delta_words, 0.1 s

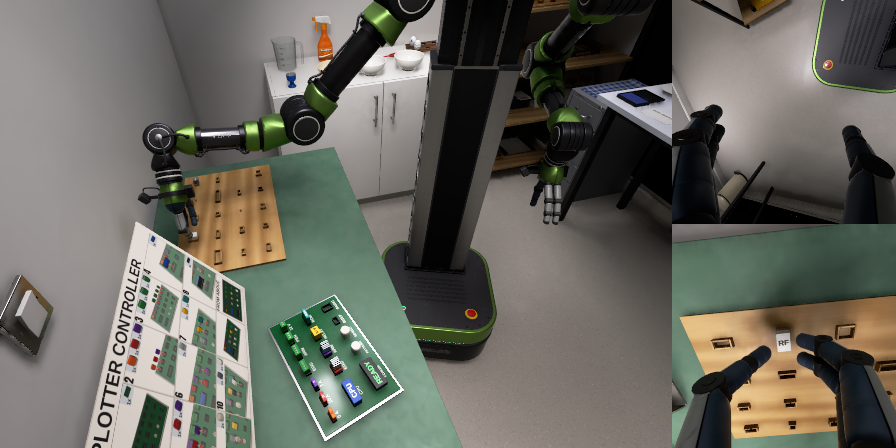R -422 689 729, -1 100 2, -22 -2 97, 27, tips 0 -23 145, 12 21 146, -12 21 147. L 568 762 833, -5 93 -36, 13 37 92, 126, tips 0 75 145, 12 -74 147, -12 -74 147. Base. Camera 1594, -3 69 72, 100 4 0

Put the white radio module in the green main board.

R down 5 near 1 close 1t500500500i500500500m500500500 L right 0 B500500500
